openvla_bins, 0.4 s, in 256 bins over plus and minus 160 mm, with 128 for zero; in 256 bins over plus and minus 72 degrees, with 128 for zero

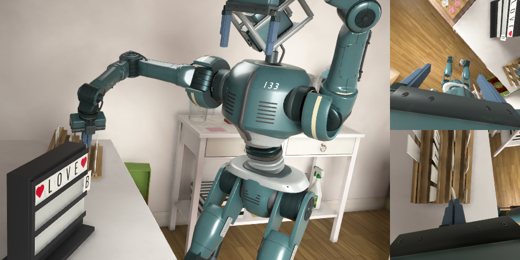R -379 46 1527, -21 76 61, 90 -10 43, 2. L 118 -194 1011, -11 95 28, -79 -25 56, 110. Base. Camera 637, 11 -95 -28

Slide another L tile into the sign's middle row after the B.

152 140 77 115 65 97 0 128 128 128 128 128 128 255 128 128 128
